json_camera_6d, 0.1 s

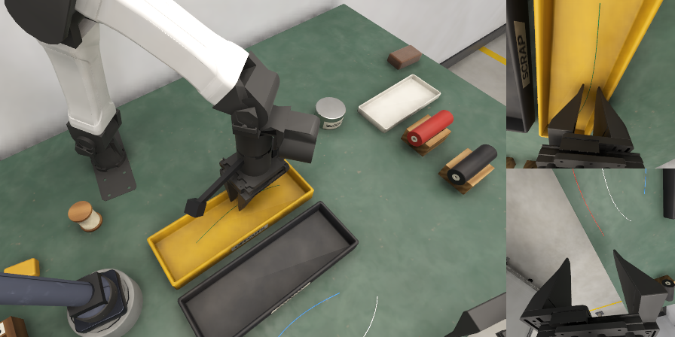R 254 232 368, 0 50 87, -36 -81 47, 75. L -31 63 609, 1 55 84, -65 -63 43, 23. Camera 1410, -2 -55 -84
{"right": {"position": [0.254, 0.232, 0.368], "rotation": [-0.931, 0.317, -0.179, -0.364, -0.806, 0.467], "gripper": 0.075}, "left": {"position": [-0.031, 0.063, 0.609], "rotation": [-0.763, 0.545, -0.347, -0.646, -0.633, 0.426], "gripper": 0.023}}

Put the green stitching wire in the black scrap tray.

{"right": {"position": [0.254, 0.232, 0.368], "rotation": [-0.931, 0.317, -0.179, -0.364, -0.806, 0.467], "gripper": 0.075}, "left": {"position": [-0.031, 0.063, 0.609], "rotation": [-0.763, 0.545, -0.347, -0.646, -0.633, 0.426], "gripper": 0.008}}
